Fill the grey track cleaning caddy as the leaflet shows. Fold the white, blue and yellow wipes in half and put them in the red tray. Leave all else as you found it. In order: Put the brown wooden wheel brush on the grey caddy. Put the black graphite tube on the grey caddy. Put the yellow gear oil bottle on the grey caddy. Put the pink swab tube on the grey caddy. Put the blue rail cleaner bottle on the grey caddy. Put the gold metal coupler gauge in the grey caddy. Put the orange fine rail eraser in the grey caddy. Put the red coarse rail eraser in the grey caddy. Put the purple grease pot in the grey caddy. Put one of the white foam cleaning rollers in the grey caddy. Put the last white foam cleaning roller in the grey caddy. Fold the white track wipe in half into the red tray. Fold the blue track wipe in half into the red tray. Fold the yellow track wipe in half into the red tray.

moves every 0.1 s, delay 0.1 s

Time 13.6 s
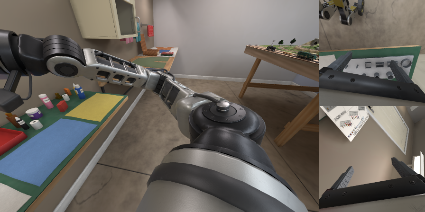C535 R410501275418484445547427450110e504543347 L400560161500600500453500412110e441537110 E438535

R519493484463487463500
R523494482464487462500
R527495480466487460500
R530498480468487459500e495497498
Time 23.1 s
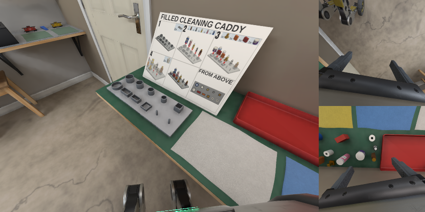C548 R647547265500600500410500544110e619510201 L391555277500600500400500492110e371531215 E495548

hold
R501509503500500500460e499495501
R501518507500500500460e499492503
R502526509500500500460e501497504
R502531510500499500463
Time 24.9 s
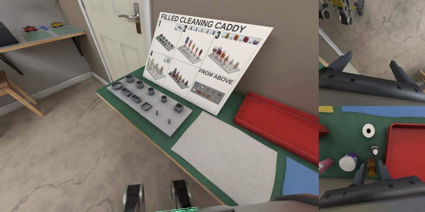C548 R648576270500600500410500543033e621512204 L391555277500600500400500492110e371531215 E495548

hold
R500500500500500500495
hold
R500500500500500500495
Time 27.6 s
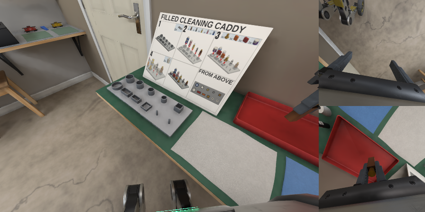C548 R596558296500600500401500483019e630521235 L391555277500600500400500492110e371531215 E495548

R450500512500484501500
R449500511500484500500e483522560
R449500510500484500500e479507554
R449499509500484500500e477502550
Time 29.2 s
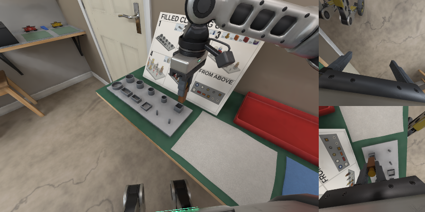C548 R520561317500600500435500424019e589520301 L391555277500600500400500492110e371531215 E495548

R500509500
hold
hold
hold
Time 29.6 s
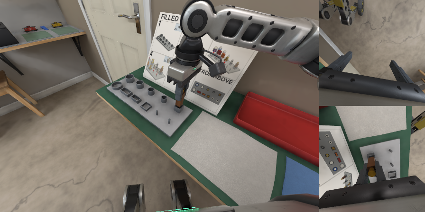C548 R519566317500600500435500424019e589522301 L391555277500600500400500492110e371531215 E495548

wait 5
R501501500
R501502501499500499500
R501504501
R500504500
R500504499
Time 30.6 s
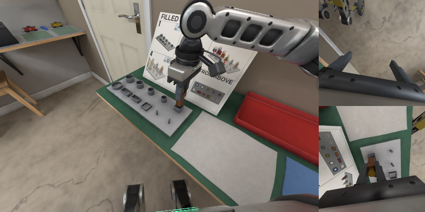C548 R520566317501600499435500424019e589522301 L391555277500600500400500492110e371531215 E495548

R500505500
R500505500
R500505500
hold
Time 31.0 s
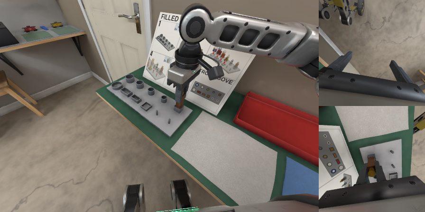C548 R520568317501600499435500424019e589523301 L391555277500600500400500492110e371531215 E495548

hold
hold
R500504500
R500508500
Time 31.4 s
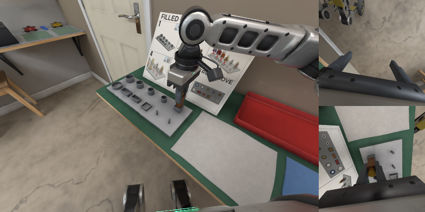C548 R520569317501600499435500424019e589524302 L391555277500600500400500492110e371531215 E495548

R500510500
R500509500
R500507500
R500504500
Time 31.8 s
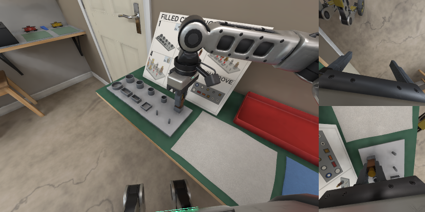C548 R520573317501600499435500424019e589526302 L391555277500600500400500492110e371531215 E495548

hold
hold
R500503500500500500515
hold
hold
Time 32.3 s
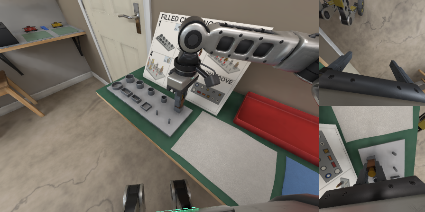C548 R520574317501600499435500424033e589526302 L391555277500600500400500492110e371531215 E495548

hold
hold
hold
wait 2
R500491500
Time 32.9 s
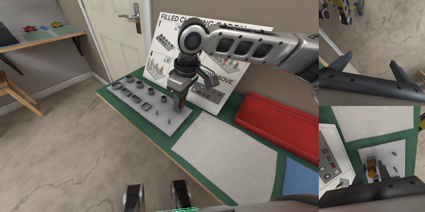C548 R520574317501600499435500424034e589526302 L391555277500600500400500492110e371531215 E495548

R500481500
R501472500
R505468499500501500500
R519473493500503500500
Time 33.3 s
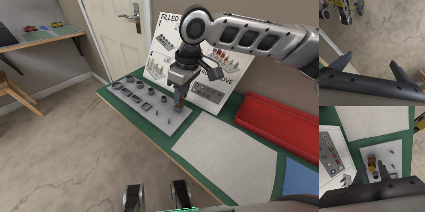C548 R520567317501600499435500424034e589523301 L391555277500600500400500492110e371531215 E495548

R533481487500506500500
R543489484501508501500e540496473
R547494483501508501500
R548497483500507500500
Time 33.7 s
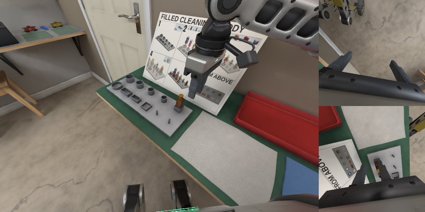C548 R532558313500600500429500429034e600520294 L391555277500600500400500492110e371531215 E495548

R549498484499507500500
R548499486500511500500
R548499487500515500500
R548500488499517499500
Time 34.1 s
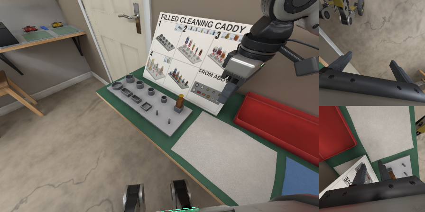C548 R553557306499600501421500439034e617522277 L391555277500600500400500492110e371531215 E495548

R549500488499517499500
R550500488500516500500
R550500488500516500500
R550500486499516499500
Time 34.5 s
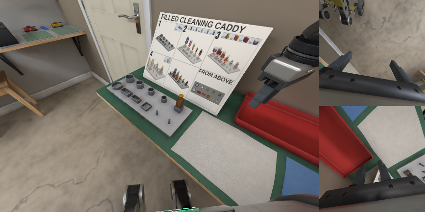C548 R574557300499600501408499460034e627526257 L391555277500600500400500492110e371531215 E495548

R549501484499516499500
R549501482500515499500
R548502480500514500500e501508456
R546502477500512500500e497506456
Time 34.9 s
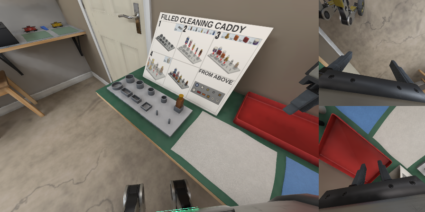C548 R595557294500600500401500483034e630528236 L391555277500600500400500492110e371531215 E495548

R544503475500510500500e495498455
R543503472500510499500e490487453 Le499496498
R542503470500510499500e486479453
R541503469500509499500e483476457
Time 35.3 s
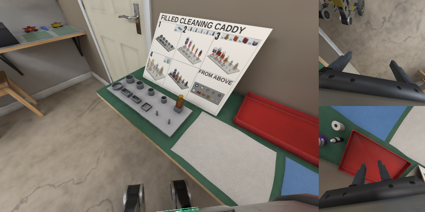C548 R615559283499600500400499500034e628528216 L391555277500600500400500492110e371531215 E495548

R540503468500509500500e481474463
R539504468500510500500e482481469
R536508470500511499500e485491476
R527519478500507499500e491502485
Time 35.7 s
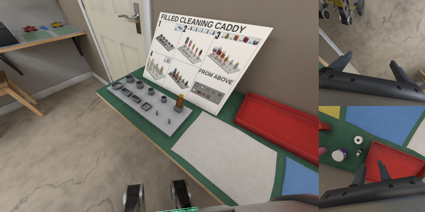C548 R632560269499600500401499514034e620518199 L391555277500600500400500492110e371531215 E495548

R516529487
R507532495
R502529498
R500523500
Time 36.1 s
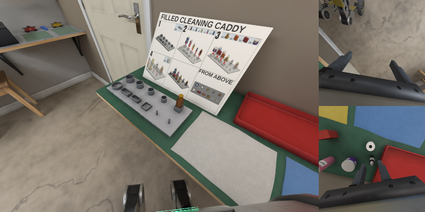C548 R640570262500600500402500520034e617519194 L391555277500600500400500492110e371531215 E495548

R500517500
R499509501
R499503500
hold
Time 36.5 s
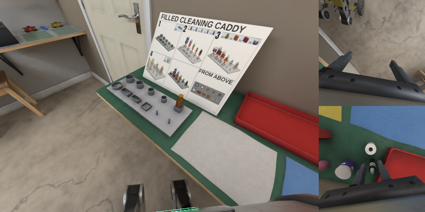C548 R640578262500600500402500520034e617520194 L391555277500600500400500492110e371531215 E495548

hold
R500500500500500500496
hold
R500500500500500500496
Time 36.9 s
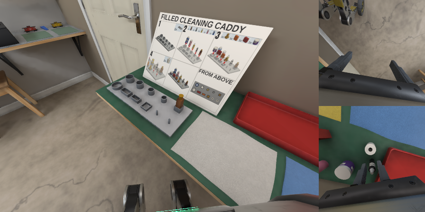C548 R640578262500600500402500520030e617520194 L391555277500600500400500492110e371531215 E495548

hold
R500500500500500500496
hold
R500500500500500500496
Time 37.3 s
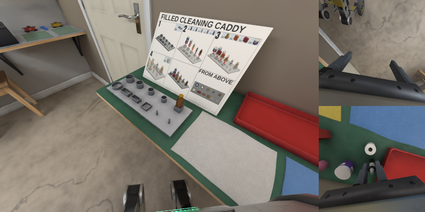C548 R640578262500600500402500520022e617520194 L391555277500600500400500492110e371531215 E495548

hold
R500500500500500500496
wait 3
R500491500500500500496
R500481500
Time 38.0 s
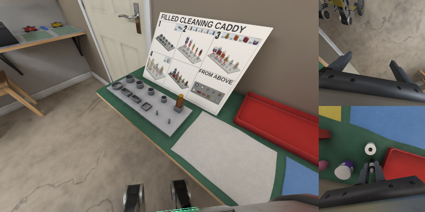C548 R640578262500600500402500520017e617520194 L391555277500600500400500492110e371531215 E495548

R500472500
R498468502e502498504
R490467509
R480470517
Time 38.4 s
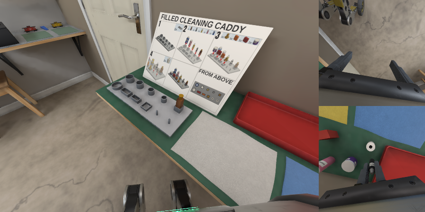C548 R640567263500600500402500520017e617519194 L391555277500600500400500492110e371531215 E495548

R470478524
R464486529e510488523
R462490531e510486527
R461491531e513496533
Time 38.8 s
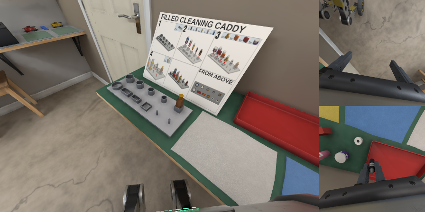C548 R628557272501600500402501520017e621515202 L391555277500600500400500492110e371531215 E495548

R459492530e514503536
R458492529500500501500e515510542
R457493526e514516546
R456494525
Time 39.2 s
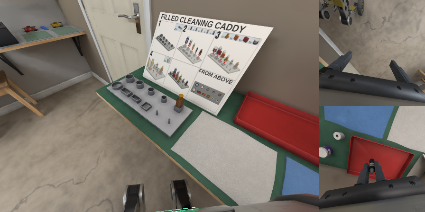C548 R611553285500600500402500520017e627516217 L391555277500600500400500492110e371531215 E495548

R455495522
R456496519
R467498513
R479500508
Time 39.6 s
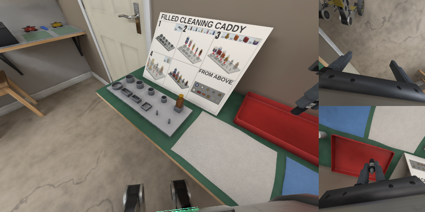C548 R592551295500600500402500520017e630525241 L391555277500600500400500492110e371531215 E495548

R485500505e497506518
R486499505
R486499505
R486499504
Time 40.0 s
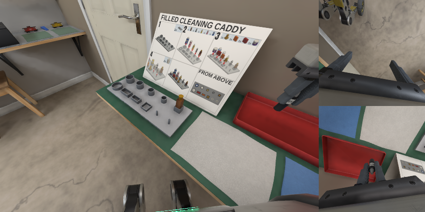C548 R584552297500600500402500520017e629529251 L391555277500600500400500492110e371531215 E495548

R480499505
R466500509e489495532 Le499500500
R455500512e483493543 Le499500500
R451500513e478490544
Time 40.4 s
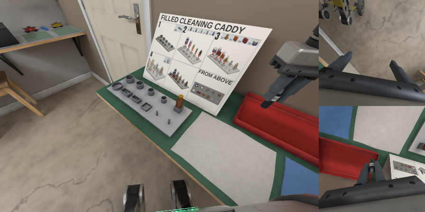C548 R574551300500600500402500520017e625529262 L391555277500600500400500492110e371531215 E495548

R450500513e476485541
R451500514e473479537
R452500516e470476534
R452500517e469475530
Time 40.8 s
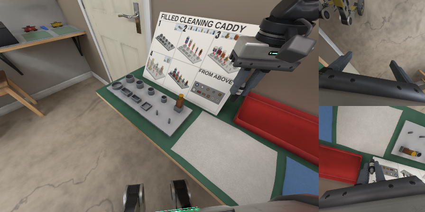C548 R553550306501600500402501520017e615521280 L391555277500600500400500492110e371531215 E495548

R452500519e466480529
R453500521e462487529
R454501522
R455501524
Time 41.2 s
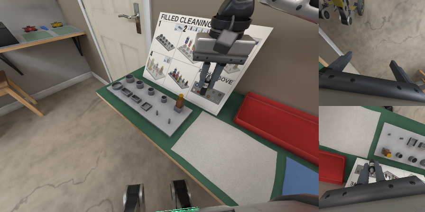C548 R533551314501600499402501520017e599513293 L391555277500600500400500492110e371531215 E495548

R456501525
R456502525
R461507522
R472519516
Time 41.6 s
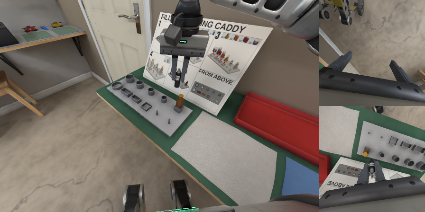C548 R514551324500600499402501520017e580511303 L391555277500600500400500492110e371531215 E495548

R484529509
R494531504
R499527501e503510501
R501521500
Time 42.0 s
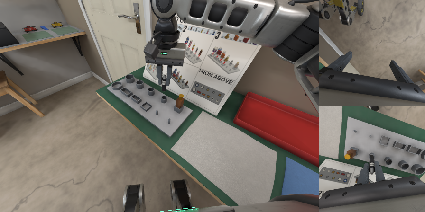C548 R505561329500600500402500520017e573516306 L391555277500600500400500492110e371531215 E495548

R501514500
R500507500
hold
hold
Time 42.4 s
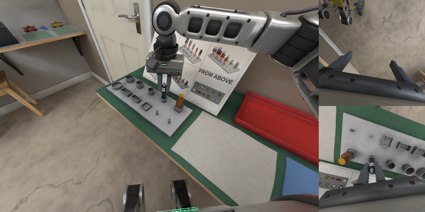C548 R505568329500600500402500520017e574519306 L391555277500600500400500492110e371531215 E495548

hold
R501501501
R502502501
R502503501
R501504500
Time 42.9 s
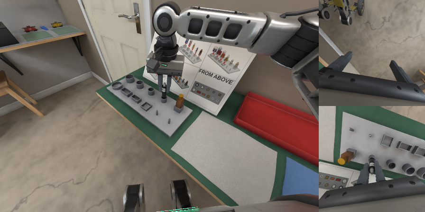C548 R506568329500600500402500520017e574519306 L391555277500600500400500492110e371531215 E495548

R500505500
R500505500
R500506500
R500506500
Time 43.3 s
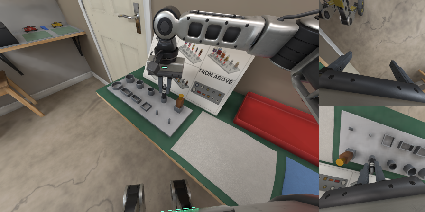C548 R506570329500600500402500520017e574520307 L391555277500600500400500492110e371531215 E495548

R500506500
R500506500
R500506500
R500505500
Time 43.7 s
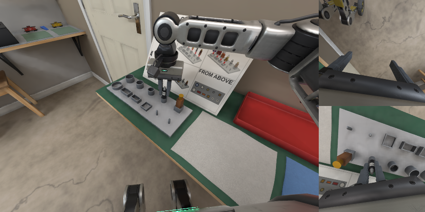C548 R506573329500600500402500520017e574521307 L391555277500600500400500492110e371531215 E495548

R500505500
R500506500
hold
hold
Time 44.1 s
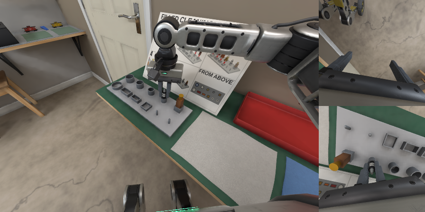C548 R506575329500600500402500520017e574522307 L391555277500600500400500492110e371531215 E495548

R500502500500500500515
hold
hold
hold
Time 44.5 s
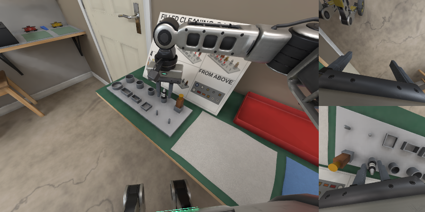C548 R506576329500600500402500520032e574523307 L391555277500600500400500492110e371531215 E495548

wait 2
R500498500
R500490500
R500481500
R499472500
R501466499500500500507
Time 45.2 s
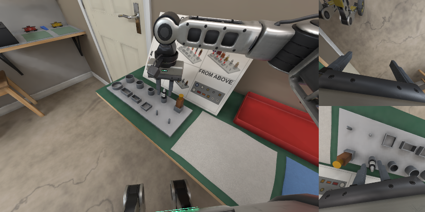C548 R506572329500600500402500520032e574521307 L391555277500600500400500492110e371531215 E495548

R511466494501501499500
R522469489501502499500
R534479483501503500500e533488486
R542489478501504500500
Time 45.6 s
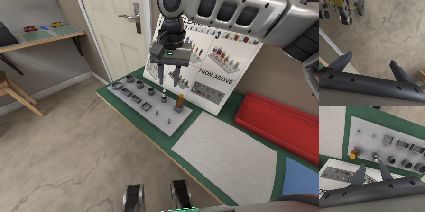C548 R510558327501600501402500522039e578515305 L391555277500600500400500492110e371531215 E495548

R546494476501504499500
R546495476502504499500
R547496478501504499500
R548496479501504500500
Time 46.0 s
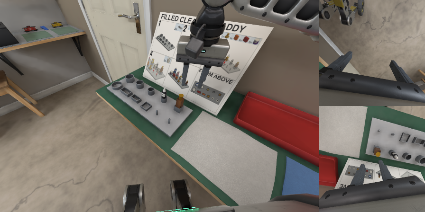C548 R529554317501600504404500527039e596513295 L391555277500600500400500492110e371531215 E495548

R549497481501505499500
R550497482502506499500
R550498484502506498500
R550499485502507498500
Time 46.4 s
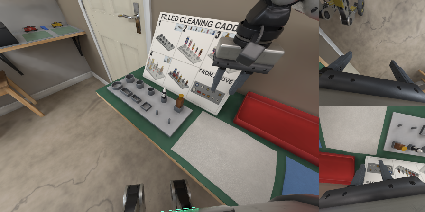C548 R550552309502600506406500534039e614517280 L391555277500600500400500492110e371531215 E495548

R550499486502507498500
R551499487503507498500
R551500487503507498500
R551500486502507498500
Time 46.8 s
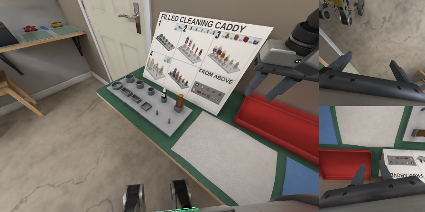C548 R574551302505599511411500545039e627524255 L391555277500600500400500492110e371531215 E495548

R550500484502507498500
R549500483502506498500
R548500481502506499500
R548500479503507499500
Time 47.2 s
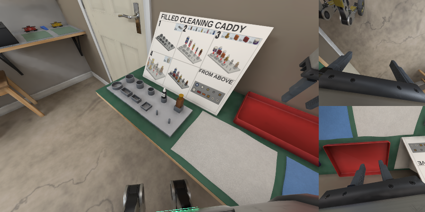C548 R593552296508599513415500552039e630529239 L391555277500600500400500492110e371531215 E495548

R547500476503508498500e495510451
R546500475502508497500e492501451
R545500474502508497500e488491449
R544500472502508497500e484486448
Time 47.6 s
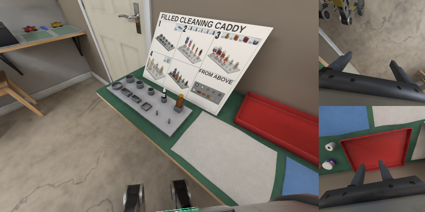C548 R613552286512598516421499561039e628532217 L391555277500600500400500492110e371531215 E495548

R543499470503508496500e480487453
R543499469503508497500 Le500501500
R543500469502508497500e483503470
R542500469502508497500
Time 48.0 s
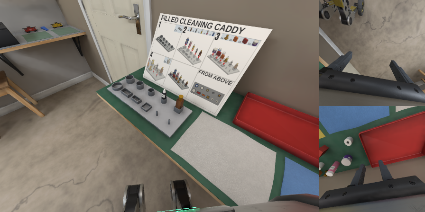C548 R632552273518597518429500570039e620529198 L391555277500600500400500492110e371531215 E495548

R542499469502508497500
R542501468502508498500
R541501468502507498500
R541501467502506497500
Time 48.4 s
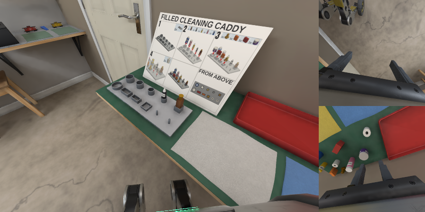C548 R651552259523596518437500578039e614530188 L391555277500600500400500492110e371531215 E495548

R541501468502504498500e493505492
R541502467e498505498
R540503467500501499500
R540503467500502499500
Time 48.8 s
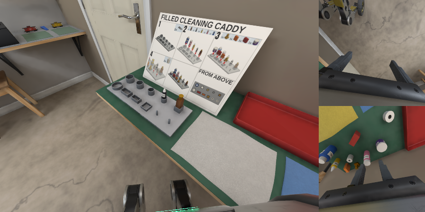C548 R668553245526595520442499582039e611532185 L391555277500600500400500492110e371531215 E495548

R539503467
R539503467500501499500
R540503467
R539504467500501499500
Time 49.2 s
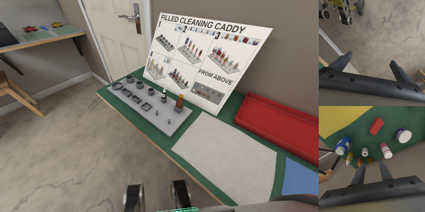C548 R685554230527594519444499583039e613531187 L391555277500600500400500492110e371531215 E495548

R538508469
R534514472499501499500
R522526483
R510536493
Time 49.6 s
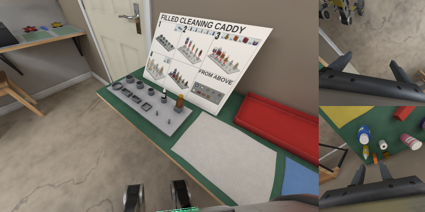C548 R701558217528594519445499583039e618528194 L391555277500600500400500492110e371531215 E495548

R503536500
R501530501
R500523501
R500517500
